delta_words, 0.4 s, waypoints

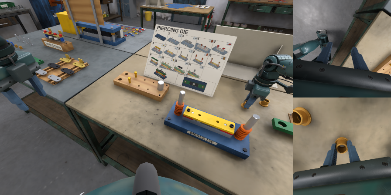R 473 447 437, 0 100 0, -49 0 -87, 27. L -331 266 278, 0 100 -1, 27 1 96, 51. Base. Head 0 43. Camera 479, 0 68 73, 100 0 0

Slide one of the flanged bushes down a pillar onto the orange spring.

R left 131 up 84 near 22 tipaway 0 close 27 L right 0 B500500500
